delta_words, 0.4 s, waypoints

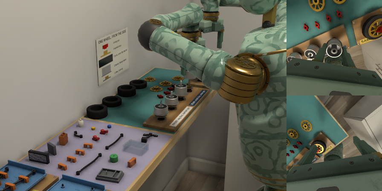R 275 428 1664, 0 100 0, 81 0 58, 110. L 169 463 1457, 1 100 0, 88 0 48, 44. Camera 558, -1 36 93, 100 1 0

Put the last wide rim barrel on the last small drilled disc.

R right 0 L down 33 tipaway 0 close 8
